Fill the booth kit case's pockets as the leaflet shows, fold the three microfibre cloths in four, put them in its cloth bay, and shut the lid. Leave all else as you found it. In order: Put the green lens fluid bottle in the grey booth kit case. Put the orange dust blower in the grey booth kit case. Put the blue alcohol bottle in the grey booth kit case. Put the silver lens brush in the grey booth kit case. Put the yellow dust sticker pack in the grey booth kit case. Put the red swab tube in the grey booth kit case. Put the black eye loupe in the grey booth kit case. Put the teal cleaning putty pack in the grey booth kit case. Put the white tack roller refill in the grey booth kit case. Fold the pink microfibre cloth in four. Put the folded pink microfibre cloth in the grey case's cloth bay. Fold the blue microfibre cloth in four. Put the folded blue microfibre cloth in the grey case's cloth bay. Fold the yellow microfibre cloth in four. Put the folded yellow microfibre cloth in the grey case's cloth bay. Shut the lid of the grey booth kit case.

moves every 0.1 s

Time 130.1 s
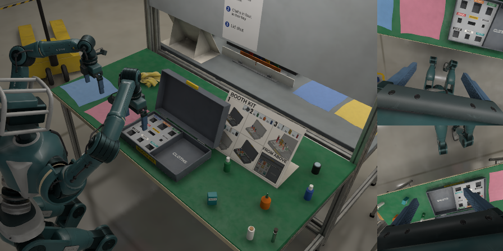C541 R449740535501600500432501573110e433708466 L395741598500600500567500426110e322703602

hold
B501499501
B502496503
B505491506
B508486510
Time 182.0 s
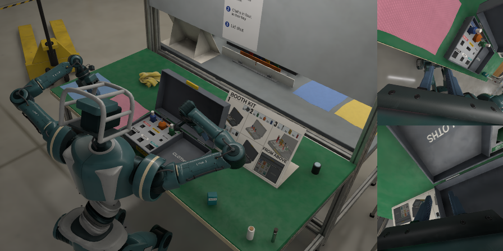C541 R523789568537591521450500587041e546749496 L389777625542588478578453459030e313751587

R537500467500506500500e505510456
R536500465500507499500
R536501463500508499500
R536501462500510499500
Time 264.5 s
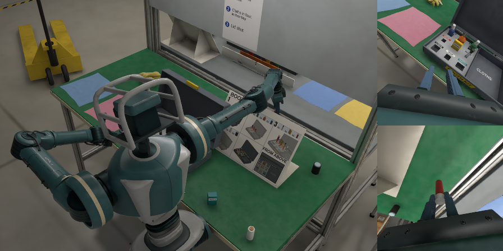C541 R614784615523597501494500600022e569719547 L424788567528567569594495467030e363719478

R496464496500504500500
R495462496
R495460496500502501500
R493458496
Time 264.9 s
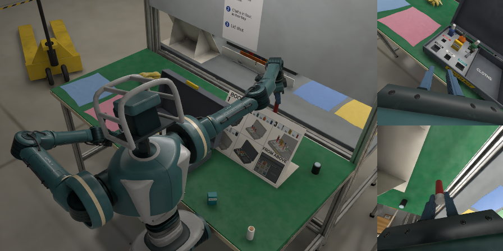C541 R612768613523597501499500600022e570713544 L424788567528567569594495467030e363719478

R493457495
R492455495
R492456495
R489458496500499500500
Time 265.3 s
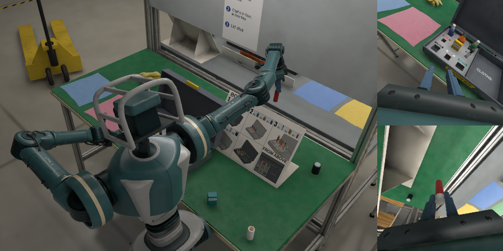C541 R609749611522598500499500600022e568705542 L424788567528567569594495467030e363719478

R486461496500497500500
R479465497500495500500e497485493
R473469498500494500500
R468473499500492500500
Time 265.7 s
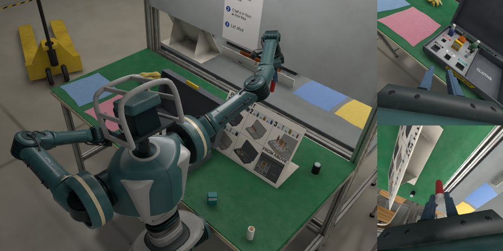C541 R601734610522597502493500600022e566698539 L424788567528567569594495467030e363719478

R465476499500491500500
R462479500500490500500
R460482501500490501500
R458486503499490501500
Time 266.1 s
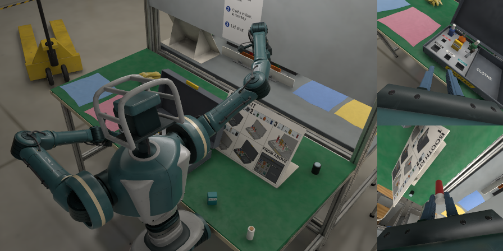C541 R585725610522597505479500598022e565693535 L424788567528567569594495467030e363719478

R456491503499490500500
R454494505500489500500
R453496505500489501500
R452498505500489501500
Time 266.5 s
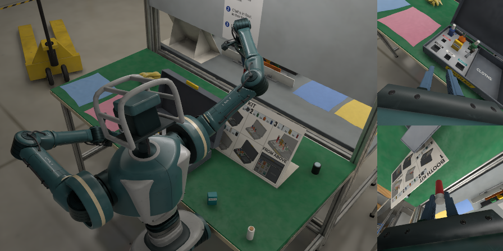C541 R566722611521597508464500593022e563689536 L424788567528567569594495467030e363719478

R452498506500489501500
R452497506500488501500
R452497506500489500500
R452498505500489500500
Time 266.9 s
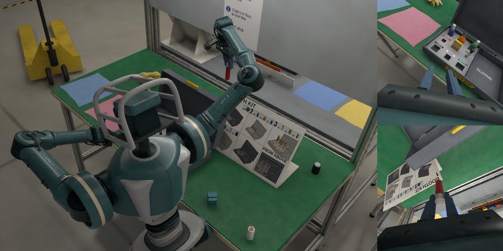C541 R546721613520597511450500586022e559687539 L424788567528567569594495467030e363719478

R452498505500489501500
R453498505500488501500
R454499505500487501500
R455501505500486500500
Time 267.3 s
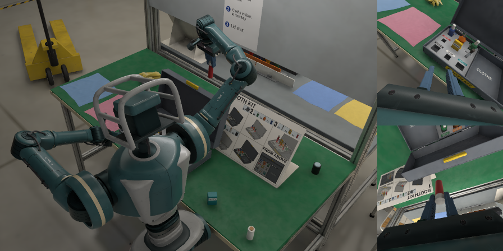C541 R529720615518597514437500578022e552684544 L424788567528567569594495467030e363719478

R457502505500485500500
R458504504500483501500
R458505504500482501500
R459505503500482501500
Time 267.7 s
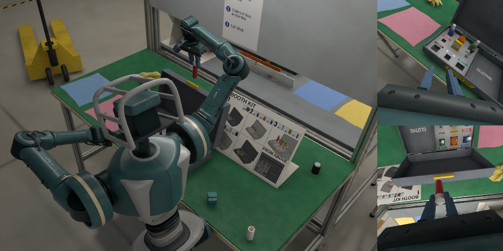C541 R511721617514597517421501562022e545682549 L424788567528567569594495467030e363719478

R459505503500483501500
R459505504501483501500
R458505504500483500500
R458505504500482500500
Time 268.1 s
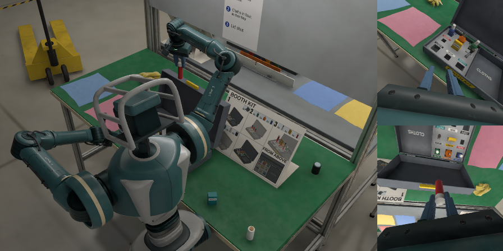C541 R491723618509597521407501537022e537680554 L424788567528567569594495467030e363719478

R459506504500482501500
R460508503500483501500
R462511503500484501500
R463517502500486500500e484508515
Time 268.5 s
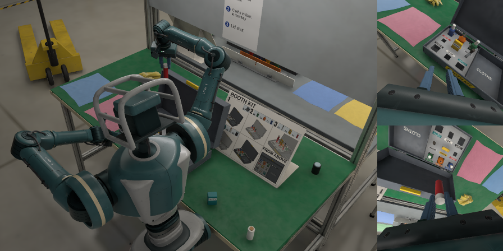C541 R474727620503598522401500513022e528680558 L424788567528567569594495467030e363719478

R466522501501487500500e487512516
R469528501501488501500
R470530501500489501500
R470531501500489501500
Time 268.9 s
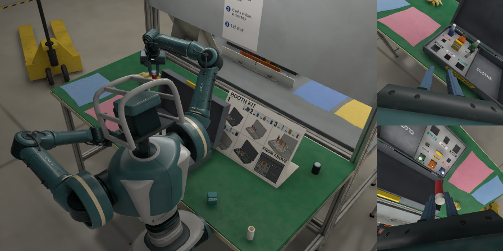C541 R460737620499597522400500495022e522684564 L424788567528567569594495467030e363719478

R470532500500489500500e484512514
R473533500500491500500e486516516
R477535500500492501500e487516514
R482538500500494501500
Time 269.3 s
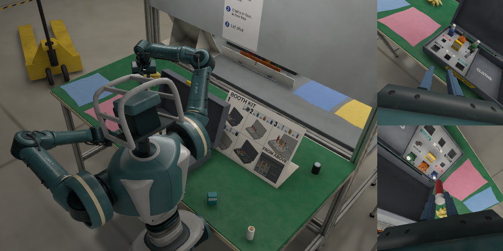C541 R449751620496597522402500482022e515689570 L424788567528567569594495467030e363719478

R487541499
R492543498500499500500
R495545498
R496546498
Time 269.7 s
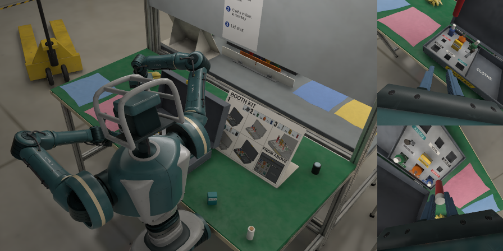C541 R445767620496598522402500479022e510694574 L424788567528567569594494467030e363719478

R496546498
R496543498
R497539498
R498531499
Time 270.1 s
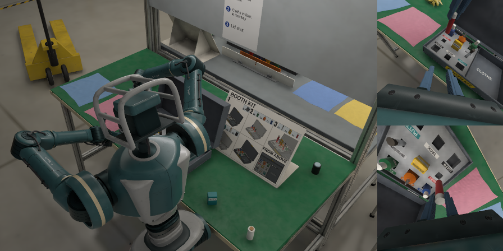C541 R443788619496598522402500478022e505700577 L424788567528567569594495467030e363719478

R499525499
R499518499
R500513500
R500508500
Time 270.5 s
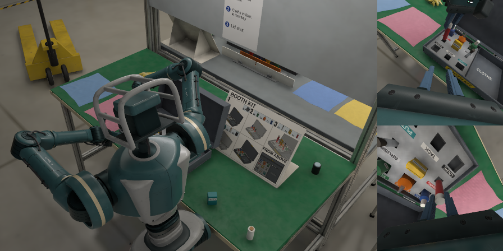C541 R443796619495598522402500478022e503704578 L424788567528567569594495467030e363719478

R500504500
R500502500
hold
hold
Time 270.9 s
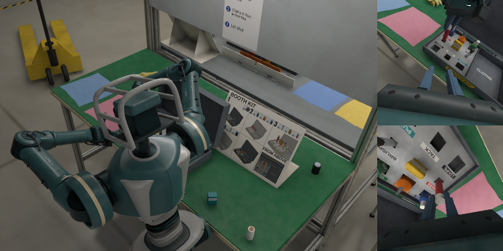C541 R443797619495597522402500478022e502704578 L424788567528567569594494467030e363719478

hold
R500502500
R499503500
R499504500
R500504500
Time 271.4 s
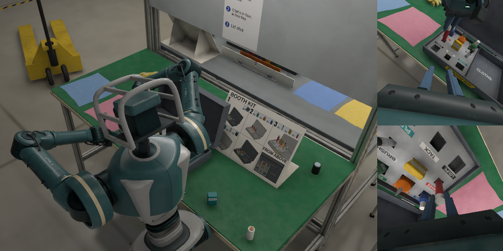C541 R443798619495598522402500478022e502705578 L424788567528567569594494467030e363719478

R500504500
R500504500
R500504500
R500504500
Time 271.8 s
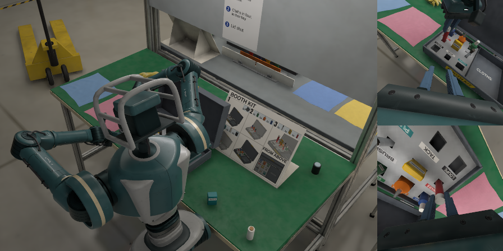C541 R443800619495598522402500478022e501706579 L424788567528567569594494467030e363719478

hold
hold
hold
R500502500
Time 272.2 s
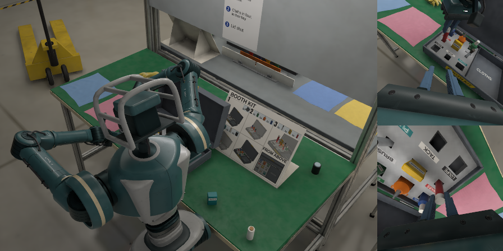C541 R443801619495597522402500478022e501706579 L424788567528567569594495467030e363719478

R500505500e501505502
R500507500
R500507501
R500507500
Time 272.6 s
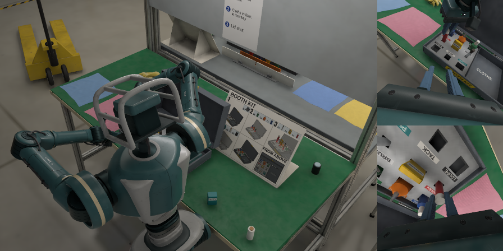C541 R443803619495597522402500478022e501708579 L424788567528567569594495467030e363719478

R500507500
hold
hold
hold
R501500500500500500514
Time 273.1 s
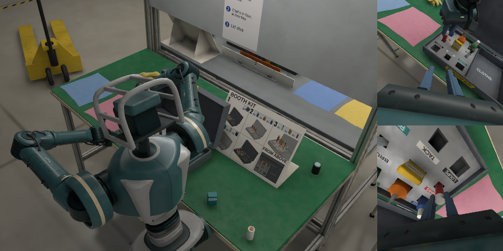C541 R443805619495597522402500478022e500709580 L424788567528567569594494467030e363719478

hold
R500500500
hold
hold
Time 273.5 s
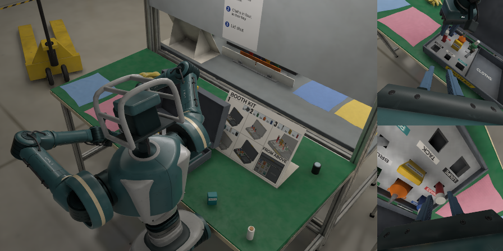C541 R443805619495597522402500478036e500709580 L424788567528567569594494467030e363719478

hold
R500497500
R500493500
R500486500
R500480500
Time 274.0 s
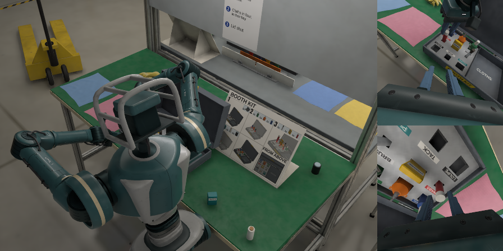C541 R443803619495597522402500478036e501707579 L424788567528567569594494467030e363719478

R501473499500501500500
R503467499500503500500
R507461498500505500500
R510457496500508500500
